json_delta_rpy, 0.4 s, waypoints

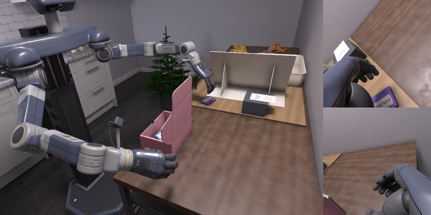R 705 -201 129, -1 84 -55, 100 2 0, 37, tips 15 21 124, 21 73 126, 4 73 125, -13 73 122, -27 75 110. L 630 357 108, 0 2 -100, -96 29 1, 75, tips 15 -1 124, 21 -92 125, 4 -92 125, -12 -92 121, -27 -94 107. Base. Camera 968 -622 587, -46 74 -49, 87 49 -8

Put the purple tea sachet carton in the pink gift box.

{"right": {"position": {"x": 0.0, "y": 0.1, "z": -0.2}, "rotation": {"roll": 0.1, "pitch": 0.0, "yaw": 0.0}, "thumb": {"thumb_x": 0.7, "thumb_y": -0.8, "thumb_z": 0.6}, "index": {"index_x": 0.0, "index_y": -0.2, "index_z": 0.0}, "ring": {"ring_x": 0.0, "ring_y": 0.2, "ring_z": -0.1}, "little": {"little_x": -0.1, "little_y": 0.7, "little_z": 0.0}}, "left": {"position": {"x": 22.9, "y": 30.0, "z": -5.1}, "rotation": {"roll": -1.1, "pitch": 0.1, "yaw": 1.0}, "thumb": {"thumb_x": 0.1, "thumb_y": 0.2, "thumb_z": 0.0}, "index": {"index_x": -0.1, "index_y": 0.5, "index_z": 0.0}, "middle": {"middle_x": 0.0, "middle_y": -0.1, "middle_z": 0.0}, "ring": {"ring_x": 0.0, "ring_y": -0.1, "ring_z": 0.0}}, "base": {"forward": -0.1, "left": -0.4, "turn_left": 0.0}}
